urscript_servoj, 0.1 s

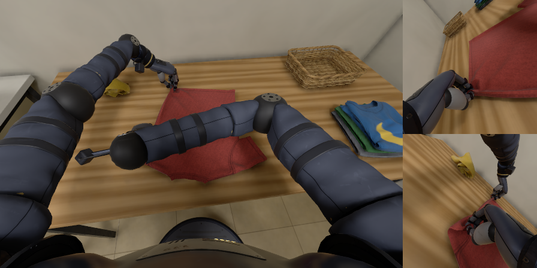R joints 75 -9 -93 105 33 -99 96, 391 178 33, 8 2 -100, 97 21 9, 0, tips 15 51 118, 20 60 125, 4 57 123, -12 54 122, -28 56 109. L joints 78 16 -73 29 109 -70 -69, 709 137 17, 1 -3 -100, -28 96 -3, 0, tips 18 -51 120, 21 -60 127, 5 -50 123, -13 -49 122, -28 -51 109. Torso joints 593. Base. Head 0 55. Camera 122 0 493, 57 0 -82, 0 -100 0
servoj([1.3021, -0.1494, -1.6253, 1.8295, 0.5806, -1.7346, 1.6815]) # right
rq_move(255) # right
set_thumb([0.015, 0.051, 0.118]) # right
set_index([0.020, 0.060, 0.125]) # right
set_middle([0.004, 0.057, 0.123]) # right
set_ring([-0.012, 0.054, 0.122]) # right
set_little([-0.028, 0.056, 0.109]) # right
servoj([1.3656, 0.2732, -1.2795, 0.5122, 1.8970, -1.2209, -1.2041]) # left
rq_move(255) # left
set_thumb([0.018, -0.051, 0.120]) # left
set_index([0.021, -0.060, 0.127]) # left
set_middle([0.005, -0.050, 0.123]) # left
set_ring([-0.013, -0.049, 0.122]) # left
set_little([-0.028, -0.051, 0.109]) # left
set_torso([0.593])
set_base([0.000, 0.000, 0.0000])
set_head([-0.0016, 0.9600])

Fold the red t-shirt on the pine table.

servoj([1.3355, -0.1543, -1.5611, 1.8393, 0.6321, -1.7834, 1.6529]) # right
set_thumb([0.020, 0.073, 0.104]) # right
set_index([0.020, 0.038, 0.115]) # right
set_middle([0.005, 0.049, 0.120]) # right
set_little([-0.028, 0.057, 0.109]) # right
servoj([1.3791, 0.2710, -1.2848, 0.5245, 1.8847, -1.2304, -1.1879]) # left
set_thumb([0.020, -0.076, 0.104]) # left
set_index([0.020, -0.032, 0.114]) # left
set_middle([0.005, -0.044, 0.119]) # left
set_head([-0.0016, 0.9573])
